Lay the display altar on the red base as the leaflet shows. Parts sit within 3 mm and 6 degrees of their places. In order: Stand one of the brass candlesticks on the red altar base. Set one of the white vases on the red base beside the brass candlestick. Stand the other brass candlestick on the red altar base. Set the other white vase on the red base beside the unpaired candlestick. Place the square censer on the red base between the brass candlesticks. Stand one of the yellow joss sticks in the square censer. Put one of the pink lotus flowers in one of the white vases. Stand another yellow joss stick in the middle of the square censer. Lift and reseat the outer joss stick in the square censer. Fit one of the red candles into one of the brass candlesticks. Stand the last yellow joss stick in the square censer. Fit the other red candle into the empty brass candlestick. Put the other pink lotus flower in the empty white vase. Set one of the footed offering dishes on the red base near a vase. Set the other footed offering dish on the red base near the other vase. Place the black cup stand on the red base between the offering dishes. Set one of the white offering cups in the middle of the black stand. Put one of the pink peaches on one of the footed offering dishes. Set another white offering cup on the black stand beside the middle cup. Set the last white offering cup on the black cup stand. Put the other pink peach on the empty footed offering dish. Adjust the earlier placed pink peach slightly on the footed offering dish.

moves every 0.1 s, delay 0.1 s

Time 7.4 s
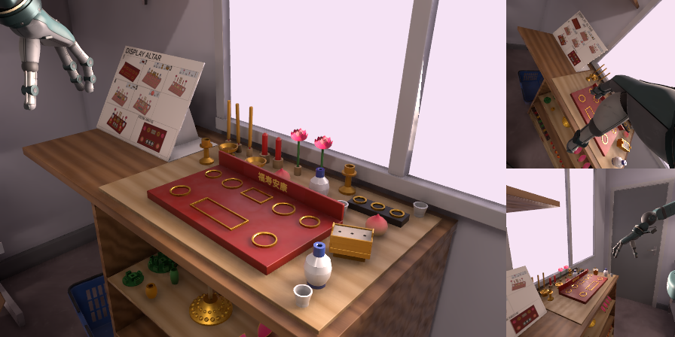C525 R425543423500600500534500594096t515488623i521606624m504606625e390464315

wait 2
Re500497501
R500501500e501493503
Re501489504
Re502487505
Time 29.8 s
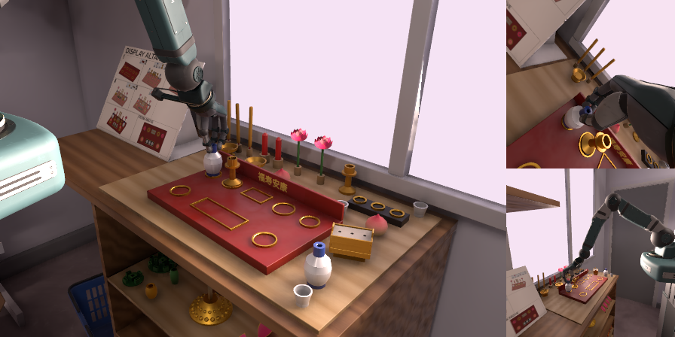C525 R479597501499600503551498586011t515533624i524560626m506560625e447468435

hold
R500500500
hold
hold
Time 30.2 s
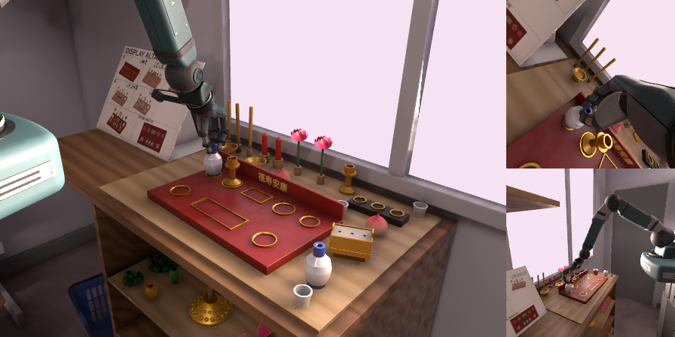C525 R479597501499600503551498586011t515533624i524560626m506560625e447468435

Rt502509498i499494498m500498499
Rt501503499i500498499m500499499
Rt500499500i500501500m500501500
Rt500497500i500503500m500503500
Rt500495500i500505500m500505500
Rt500491499i500510499m500510500
Rt500494500i500507500m500507500
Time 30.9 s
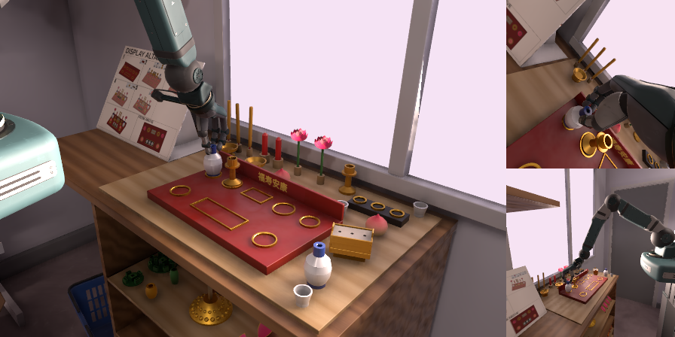C525 R479597501499600503551498586020t515529625i524564626m506564625e447468435

Rt500497500i500503500m500503500
R501499500
R502491500500500500500
R507482499500501500500t500495500i500505500m500505500
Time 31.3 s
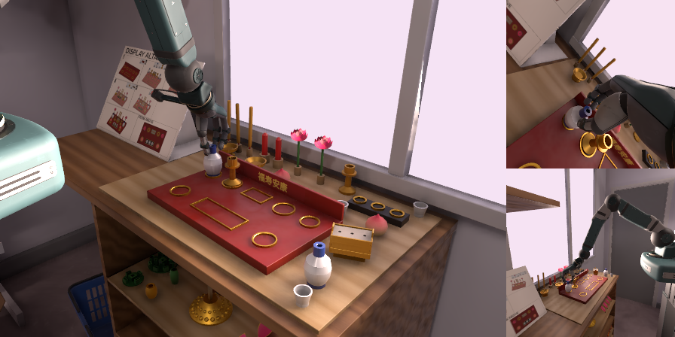C525 R479597501499600503551498586030t515524624i524569626m506569625e447467434

R522478496500504500500i500506500m500506500
R537481494500507500500
R547485494500508500500t500498500
R550488493499508500500
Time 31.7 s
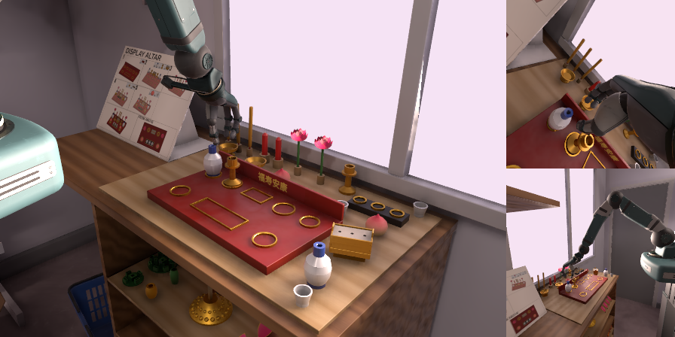C525 R490588499499600503557498582040t515520624i524575626m506575625e450464429

R551490492499508500500
R551491491500507499500
R551492491500507499500
R552493491499507500500
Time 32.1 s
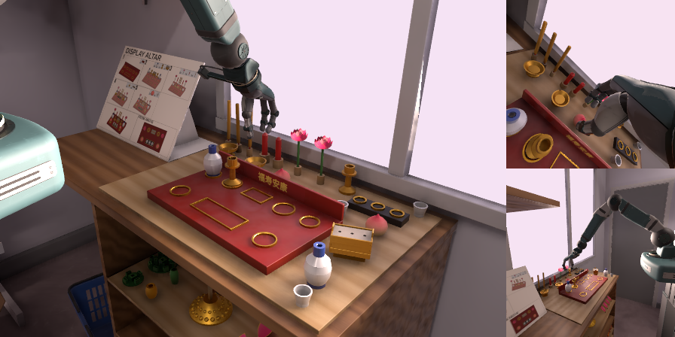C525 R512584496500600502566499575041t515519624i524575626m506575625e458467426

R552495491499507500500
R552496492500507499500
R552498492500506499500
R551502491500506499500
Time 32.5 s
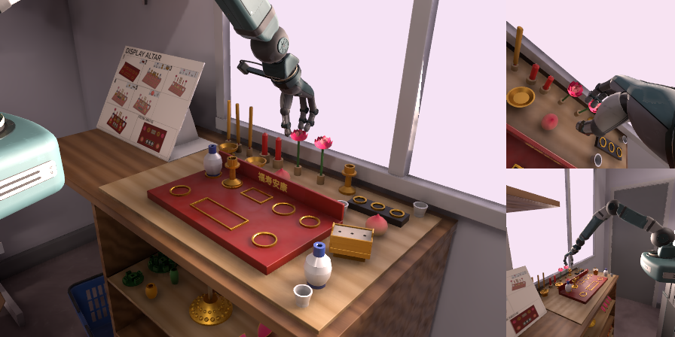C525 R535582493500600501574500567041t515519624i524575626m506575625e468475423

R550508491500506500500
R548514492500505500500
R540525493500504499500
R530532495500503499500
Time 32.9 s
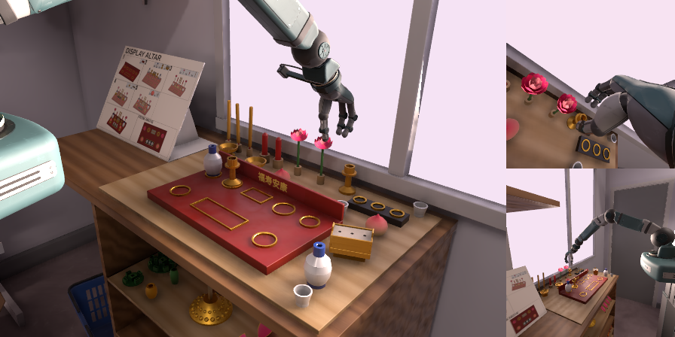C525 R556586490499600500579500561041t515519624i524575626m506575625e477490423

R517529497
R507522498
R502511499
R500503500
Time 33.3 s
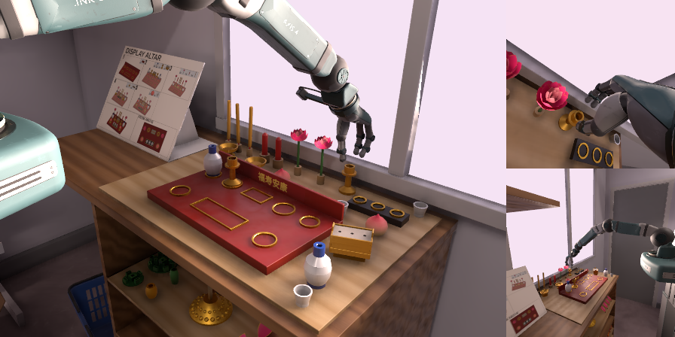C525 R562598488500600500581500559041t515519624i524575626m506575625e480501423

hold
hold
R499507500
R499514499t500504500i500495500m500496500
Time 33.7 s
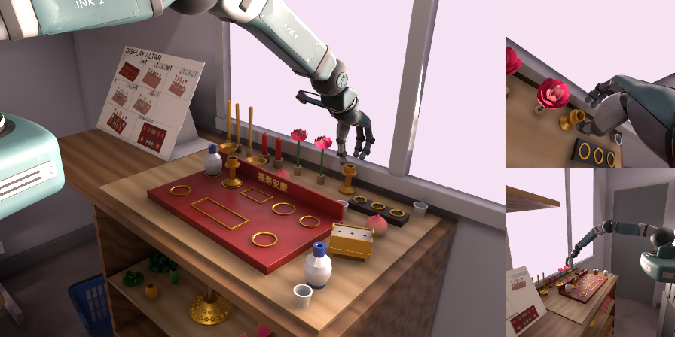C525 R562598489500600500580500559041t515519624i524575626m506575625e480501423

R500515499t501505500i499497500m500498500
R501512500t500503500i500496500m500496500
R500507500t500503500m500499500
Rt500499500i500499500m501500500
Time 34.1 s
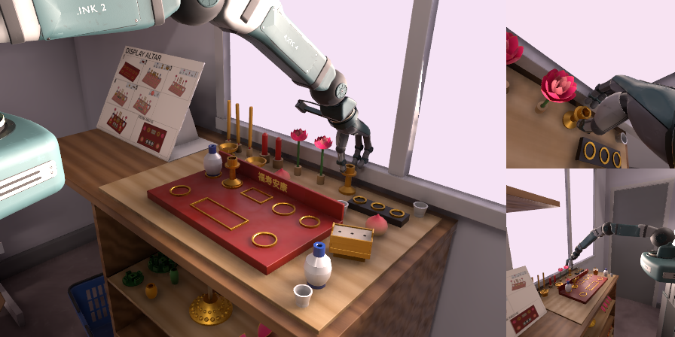C525 R562604488500600500581500559033t515523624i524571626m506571625e481505424

Rt500499500m500499500
Rt500505500i500494500m500495500
Rt500505500
Rt500505500i500494500m500495500
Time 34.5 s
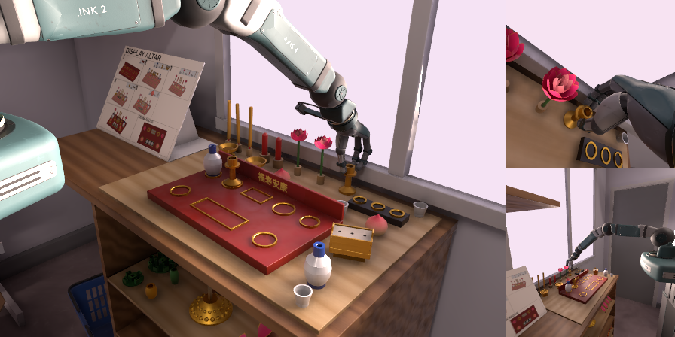C525 R562604488500600500580500559025t515527624i524566626m506568625e481505424

Rt500505500i500494500m500495500
Ri500494500m500495500
Rt500499500i500499500m500495500
Rm500495500
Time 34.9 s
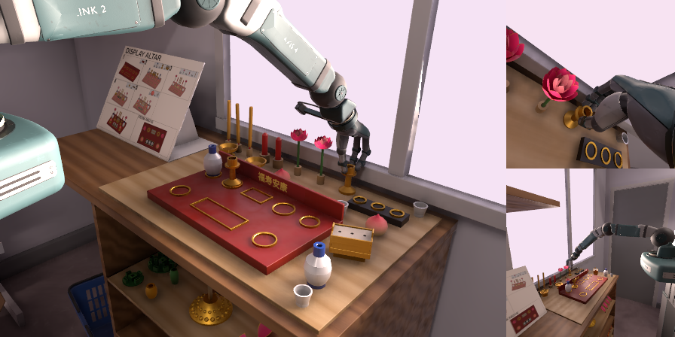C525 R562604488500600500581500559019t515528625i525562626m506562625e481505424

Rt500505499i499495499m500500499
Rt501511498i499493499m500499499
Rt501512498
R500499500i499494498m500498499
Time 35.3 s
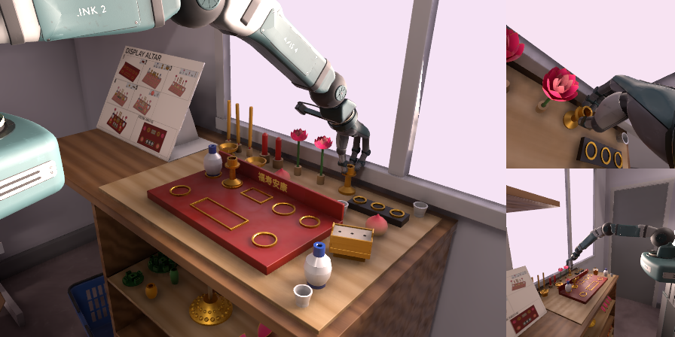C525 R562604488500600500581500559018t515529625i524561627m506562625e481505424

R500494500m500497499
R500488500
R500485500
R500486500
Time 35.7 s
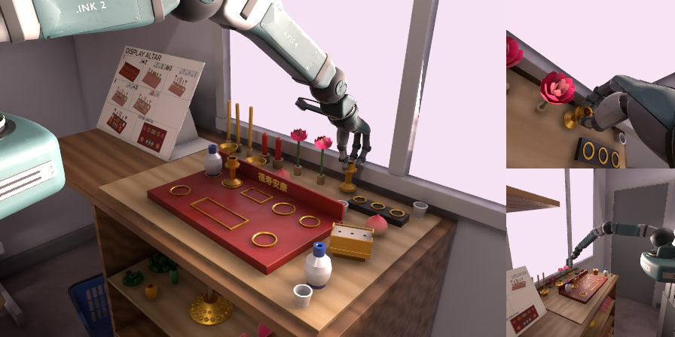C525 R562600488500600500580500559017t515529625i525561626m506562625e480502423

R500491500t502511497i498493498m500496498
Rt502512496i498492497
hold
hold
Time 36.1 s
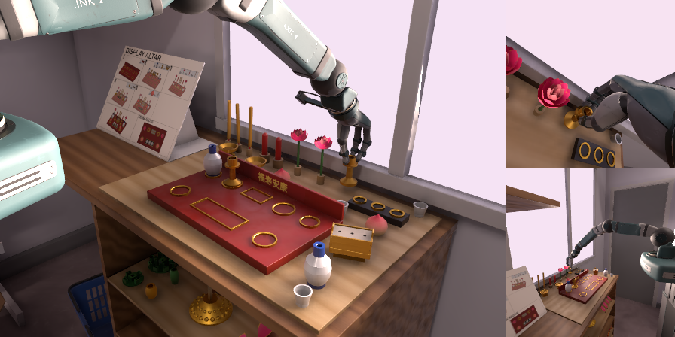C525 R562598488500600500580500559017t515529624i524561626m506562625e480500423

R496492497t502512497
R490485492
R480480485
R471481478
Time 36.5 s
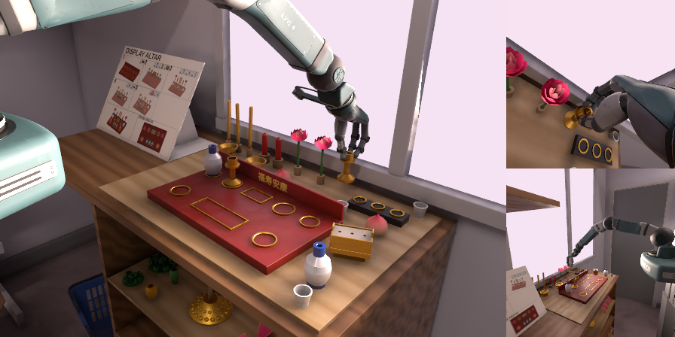C525 R558593485500600500581500559017t515529624i524561626m506562625e478490422

R465483474
R463486472
R462488471500501501500
R462491471
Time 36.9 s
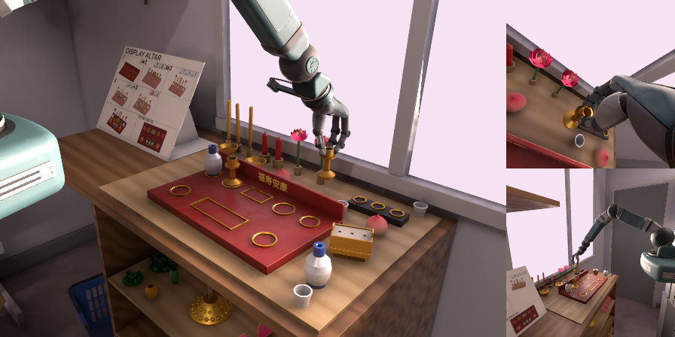C525 R542587473501600501581499559017t515529624i524561626m506562625e471471416

R462495471
R462501471
R466513474
R473523479
